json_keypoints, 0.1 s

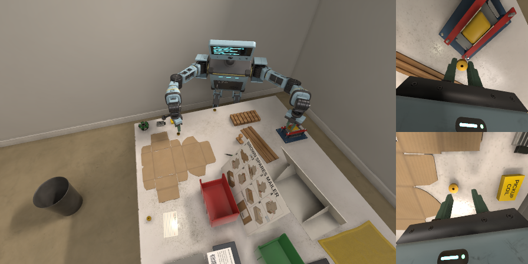R 688 -336 54, 0 1 -100, -78 -63 0, 44. L 629 459 124, -1 -1 -100, 57 82 -2, 24. Base. Camera 1603 19 1107, -64 -14 -75, -18 98 -3
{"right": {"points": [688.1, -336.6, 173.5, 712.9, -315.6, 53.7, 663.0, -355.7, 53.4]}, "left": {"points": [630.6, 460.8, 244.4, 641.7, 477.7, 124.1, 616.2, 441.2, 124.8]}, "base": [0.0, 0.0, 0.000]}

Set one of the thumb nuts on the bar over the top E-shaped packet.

{"right": {"points": [687.7, -336.7, 174.0, 712.7, -315.8, 54.2, 662.7, -355.9, 53.9]}, "left": {"points": [635.4, 464.9, 239.4, 640.6, 473.8, 119.5, 630.6, 456.4, 119.4]}}
